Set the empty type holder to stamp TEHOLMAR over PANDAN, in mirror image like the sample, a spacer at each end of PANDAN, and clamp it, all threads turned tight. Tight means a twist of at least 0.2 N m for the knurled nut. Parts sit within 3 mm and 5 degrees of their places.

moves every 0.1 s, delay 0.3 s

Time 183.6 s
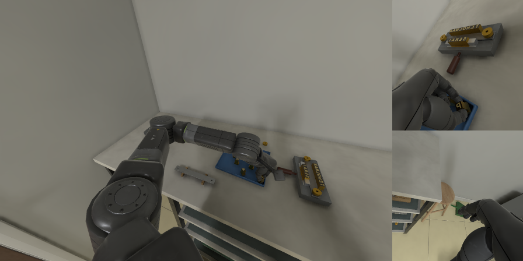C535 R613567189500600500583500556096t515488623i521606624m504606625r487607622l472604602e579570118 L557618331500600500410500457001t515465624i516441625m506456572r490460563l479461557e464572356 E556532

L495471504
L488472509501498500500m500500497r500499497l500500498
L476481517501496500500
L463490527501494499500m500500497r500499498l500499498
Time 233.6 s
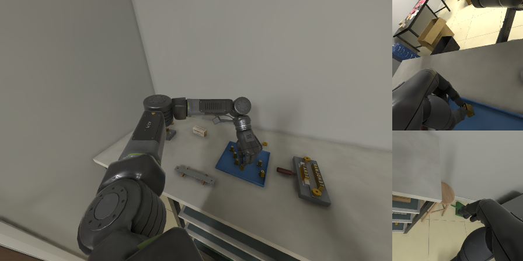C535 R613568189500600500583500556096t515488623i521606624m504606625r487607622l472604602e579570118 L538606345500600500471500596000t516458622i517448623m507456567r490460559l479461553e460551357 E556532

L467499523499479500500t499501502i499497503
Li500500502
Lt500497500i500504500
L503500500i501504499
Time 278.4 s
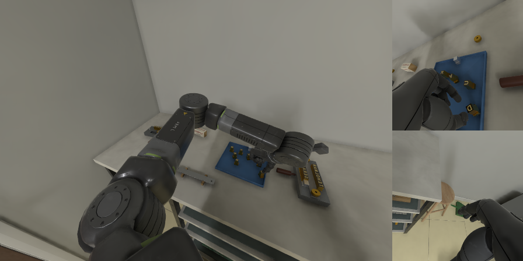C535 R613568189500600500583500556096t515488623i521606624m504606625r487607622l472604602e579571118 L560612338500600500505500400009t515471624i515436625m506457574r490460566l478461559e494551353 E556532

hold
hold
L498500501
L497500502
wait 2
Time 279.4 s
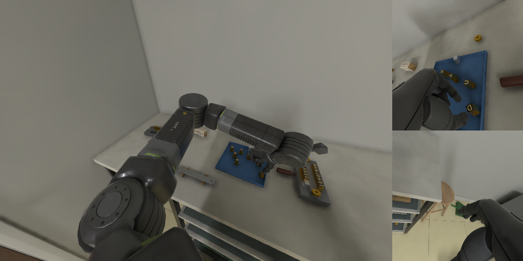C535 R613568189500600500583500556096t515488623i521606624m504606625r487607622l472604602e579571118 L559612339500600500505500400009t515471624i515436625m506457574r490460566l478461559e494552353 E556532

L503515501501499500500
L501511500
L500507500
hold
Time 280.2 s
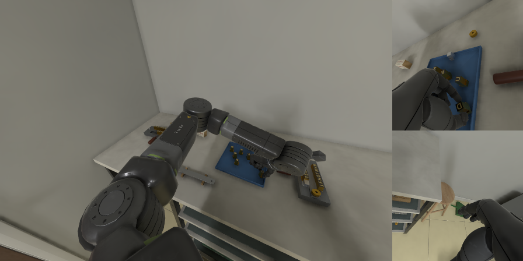C535 R613568189500600500583500556096t515488623i521606624m504606625r487607622l472604602e579571118 L561619339500600500506500400009t515471624i516436625m506457574r490460566l478461559e496555352 E556532

Lt501495500i501504500
Lt500495500i499503500
Lt500495500i499504500
Lt500495500i500504500
Lt500501500i500504500
Lt500497499i500503499
Lt501491497i501507497m500500499r500500498l501500499
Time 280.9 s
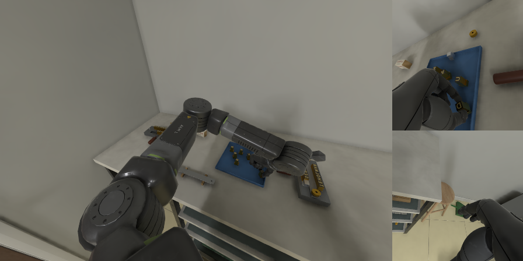C535 R613568189500600500583500556096t515488623i521606624m504606625r487607622l472604602e579571118 L561619339500600500506500400003t515466625i515439626m506457574r490460566l478461559e496555352 E556532

Lt502485495i502511496m500500497r500500497l501500497
L499496500t501485495i502512496
L499492500m500500497r500500497
L499484500i502513496m500500497r500500497l500500498
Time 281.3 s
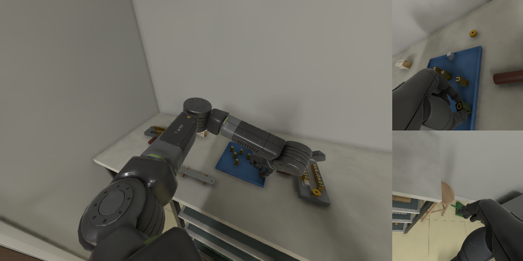C535 R613568189500600500583500556096t515488623i521606624m504606625r487607622l472604602e579571118 L561619339500600500506500400002t515465624i516441625m506457573r490460565l479461559e496555352 E556532

L499475501t502487496m500500497l500500498e497484500
L495470504500501500500m500500497r500500497l500499498e492473500
L487472508e484475502
L475480515500502500500m500500497r500499497l500499498e470484506
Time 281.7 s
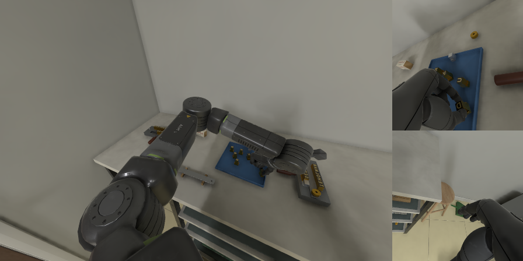C535 R613568189500600500583500556096t515488623i521606624m504606625r487607622l472604602e579571118 L561615338500600500506500400001t515465624i516441625m506456570r490460561l479460555e496552352 E556532

L463490523501504500500
L453496530501505500500m500500497l500499498
L446499533501505500500m500500497r499499499l500499498
L444499535502505500500
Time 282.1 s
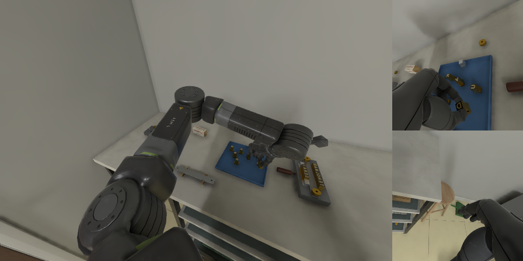C535 R613568189500600500583500556096t515488623i521606624m504606625r487607622l472604602e578570118 L555606342500600501504501400001t515465624i516441625m506456566r490460558l479459553e484545355 E556532

L443500536502506500500m500499498r500499499
L444500535502506501500
L444499535502505500500
L444499535502505500500r499498499
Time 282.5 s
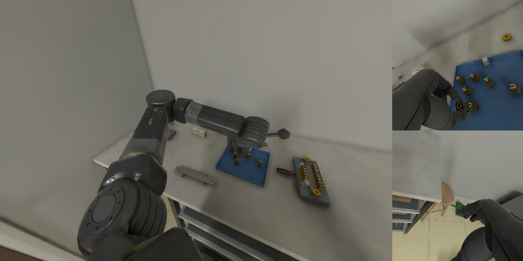C535 R613568189500600500583500556096t515488623i521606624m504606625r487607622l472604602e579571118 L535606356500600503496503400001t515465624i516441625m506456563r490459557l478458551e456550356 E556532

L444499535502505500500
L444499535502505500500
L444500536502506500500e445525458
L444500536502506500500e455525459
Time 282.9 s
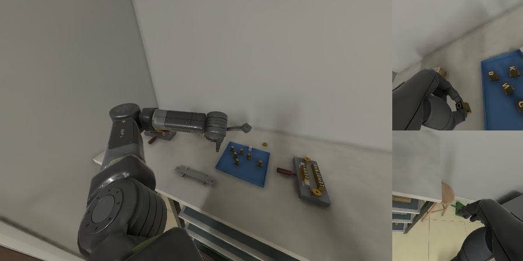C535 R613568189500600500583500556096t515488623i521606624m504606625r487607622l472604602e579571118 L513606370501600505489505401002t515465624i516441625m506455562r490457556l478458551e427559347 E556532

L445500535502506500500
L445499535502505500500
L445499535501505500500e476513468
L446499535502506500500e482511473
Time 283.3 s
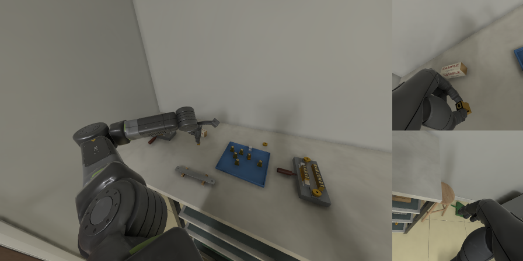C535 R613568189500600500583500556096t515488623i521606624m504606625r487607622l472604602e579571118 L491606384502600507481507402002t515465624i516441625m506455562r489457556l478458551e408568331 E556532

L445499536502506500500e487511478
L445499536502506500500e491507484
L445499536502505500500e494504489
L444500535502505500500e497503494
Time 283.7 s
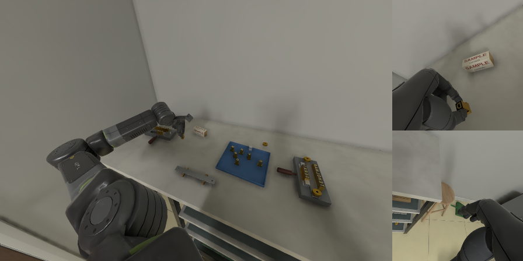C535 R613567189500600500583500556096t515488623i521606624m504606625r487607622l472604602e579570118 L469605398503600509474509404002t515465624i516441625m506455562r489457556l478458551e400572320 E556532

L446500535502506500500e501502501
L449501533502506500500e504502506
L455503530502505500500e506502508
L466504522502503500500
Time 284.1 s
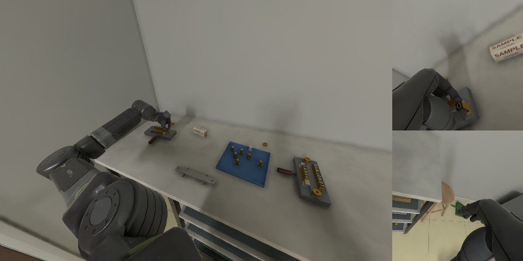C535 R613568189500600500583500556096t515488623i521606624m504606625r487607622l472604602e580570118 L447606412504599511467512406002t515465624i516441625m506455562r489457556l478458551e399574318 E556532

L478504514501502501500
L489502507501501501500
hold
hold
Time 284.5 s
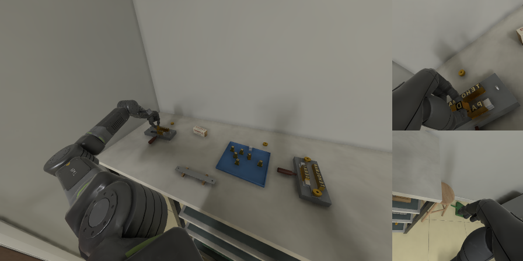C535 R613567189500600500583500556096t515488623i521606624m504606625r487607622l472604602e580570118 L430607423506599512462514409002t515465624i516441625m506455562r489457556l478458551e402574321 E556532

hold
hold
hold
L503499499
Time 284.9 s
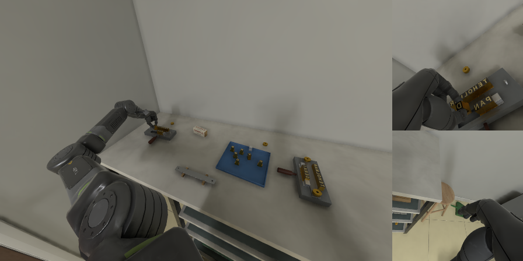C535 R613568189500600500583500556096t515488623i521606624m504606625r487607622l472604602e580570118 L428608424505599513461514409002t515465624i516441625m506455562r489457556l478458551e402574321 E556532

L504499499
hold
hold
hold
L501499500
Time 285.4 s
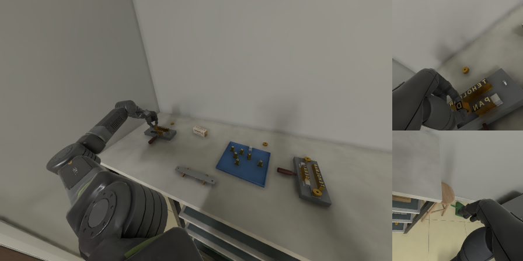C535 R613568189500600500583500556096t515488623i521606624m504606625r487607622l472604602e580570118 L429608424505599513461514409002t515465624i516441625m506455562r489457556l478458551e402574321 E556532

L500501499501499499500
L500504498502498498500
L500505498503498498500
L501505498503498498500
L501505499
L502505499
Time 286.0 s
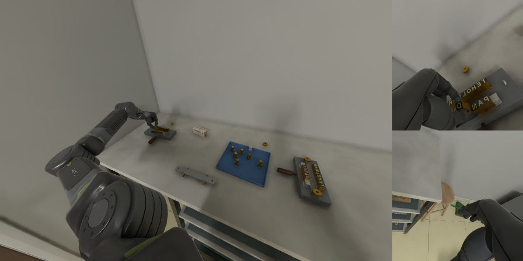C535 R613568189500600500583500556096t515488623i521606624m504606625r487607622l472604602e580570118 L429609424507599515463517409002t515465624i516441625m506455562r489457556l478458551e401575319 E556532

L502505500
L502505500
L502505500
L501504499
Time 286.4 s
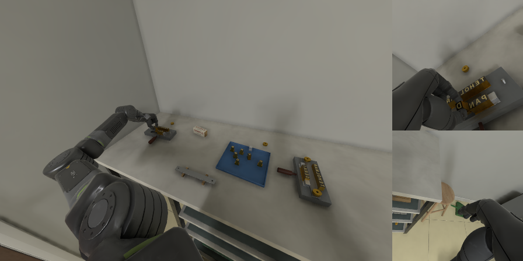C535 R613568189500600500583500556096t515488623i521606624m504606625r487607622l472604602e580570118 L429612423508598517464519408002t515465624i516441625m506455562r489457556l478458551e401576318 E556532

L501503499
L500502497
L501501498499500501500
L501501499497500502500
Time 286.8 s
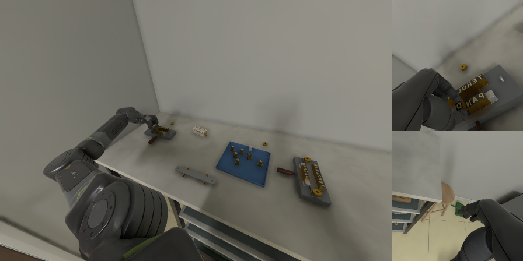C535 R613568189500600500583500556096t515488623i521606624m504606625r487607622l472604602e580570118 L429614423508598517464519408002t515465624i516441625m506455562r489457556l478458551e401577318 E556532

L503502502494500503500
L504504503492500503500
L504505503492500503500
L503505502493500503500
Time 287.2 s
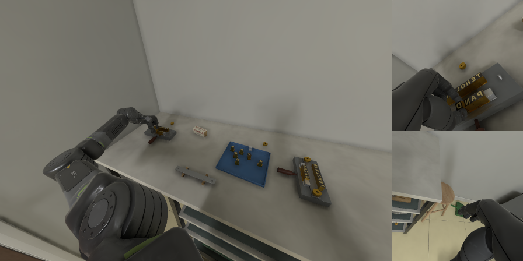C535 R613568189500600500583500556096t515488623i521606624m504606625r487607622l472604602e580570118 L429615423506599513464515408002t515464624i516440625m506455562r489457556l478458551e401576319 E556532

L502505501t503489497i502514495
hold
L502502499499501500500
hold
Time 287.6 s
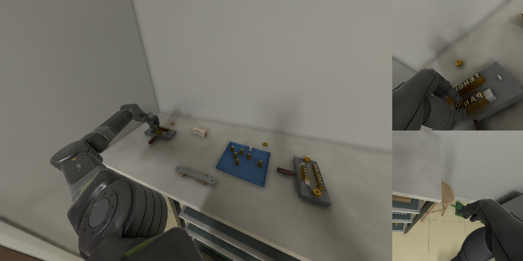C535 R613568189500600500583500556096t515488623i521606624m504606625r487607622l472604602e580570118 L429616424503600505464505407001t515463624i515439626m506455562r489457556l478458551e404573324 E556532

hold
Lt503490497i502511496
L502499500t501496499i501504499
Lt500501500i500499500
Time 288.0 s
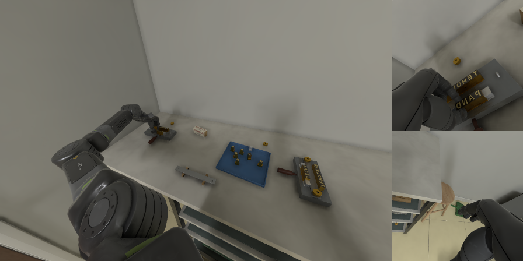C535 R613567189500600500583500556096t515488623i521606624m504606625r487607622l472604602e580570118 L430617424503600504463505407002t515464624i516440625m506455562r489457556l478458551e404573324 E556532

Li500499500
Lt500502500i499498500
Lt500502500i499498500
L501499500t500503500i499497500
Lt501504500i500499500m500500502r500501501l500501501
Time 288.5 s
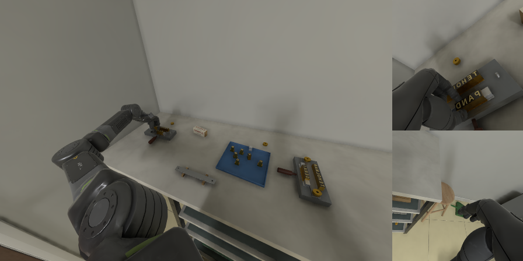C535 R613568189500600500583500556096t515488623i521606624m504606625r487607622l472604602e580570118 L430617424503600504463505407005t514466625i515438626m506455562r489457556l478458551e404573324 E556532

hold
Lm500500505r500502506l501502505
Lm500501508r500501504l501501504
Lr500501507l501501506
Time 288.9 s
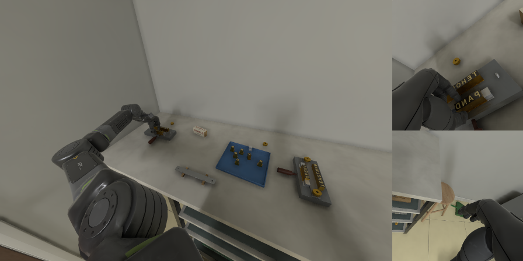C535 R613568189500600500583500556096t515488623i521606624m504606625r487607622l472604602e580570118 L430617424503600504463505407010t515470624i515436626m506455564r490458556l478459551e404573324 E556532

L501498500m500499504
L501494500m500500502r500501504l500501504
L501490500m500500502r500500502l500500502
L503484499500501501500m500500502r500500501
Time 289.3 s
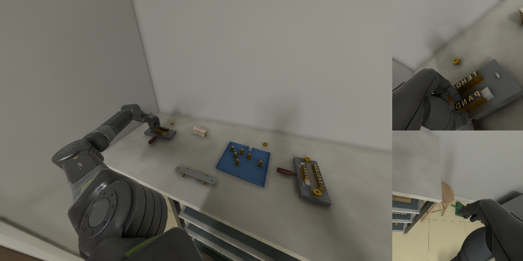C535 R613568189500600500583500556096t515488623i521606624m504606625r487607622l472604602e580570118 L430617424503600504463505407010t515470624i515436626m506456571r490459564l479461558e404573324 E556532

L506480497500503501500m500500502
L516482493500509500500
L528489488500516500500e501504500
L540496483500524500500e503506503
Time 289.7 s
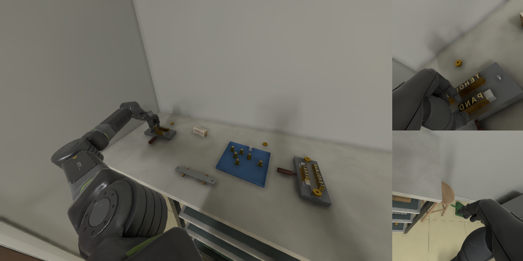C535 R613568189500600500583500556096t515488623i521606624m504606625r487607622l472604602e580570118 L430612423502600504462505408010t515470624i515436626m506456573r490459566l478461560e404572324 E556532

L549498478499530500500
L555499475499534500500
L558499474499535500500
L558499474500536500500
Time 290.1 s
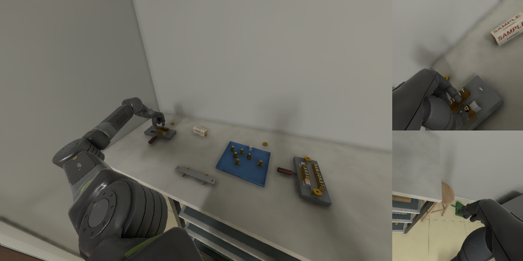C535 R613567189500600500583500556096t515488623i521606624m504606625r487607622l472604602e580570118 L444609417503600503437504423009t515470624i515436626m506456574r490459566l478461560e405573325 E556532

L559499474500536500500
L557499474499535500500
L558499474499536501500
L558499474500536501500
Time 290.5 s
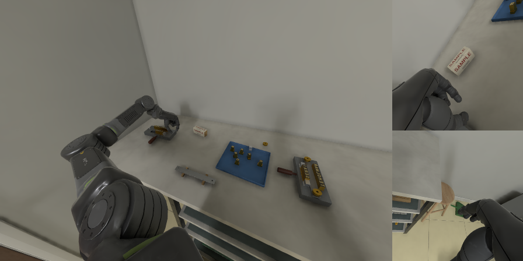C535 R613567189500600500583500556096t515488623i521606624m504606625r487607622l472604602e580570118 L466609407503600501408504461009t515470624i515436626m506456574r490459566l478461560e409570331 E556532

L558499474500535500500
L557499474499535500500
L557499474500535500500
L557499474500535500500e547475528
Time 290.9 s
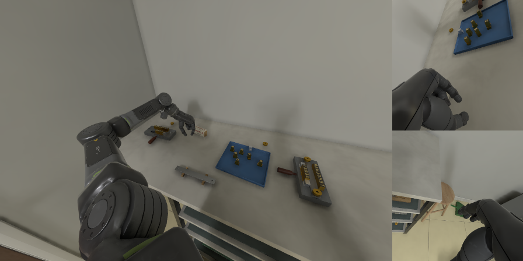C535 R613567189500600500583500556096t515488623i521606624m504606625r487607622l472604602e579570118 L491609394502600499401502515009t515470624i515436626m506456574r490459566l478461560e418564340 E556532

L557499474500536500500e553476526
L558499474500536500500
L557501474500535500500
L557499474501535500500
